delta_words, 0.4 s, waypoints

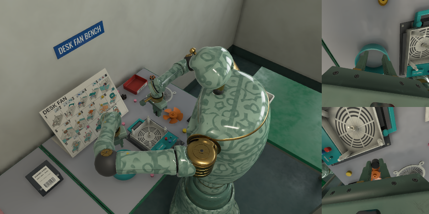R -22 1136 938, 0 100 1, -68 -1 73, 23. L -221 1122 709, 0 100 -1, 90 0 44, 40. Base. Camera 1231, 0 76 65, 100 0 0

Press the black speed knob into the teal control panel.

R right 49 up 23 near 86 ccw 5 close 10 L right 0 B500500500
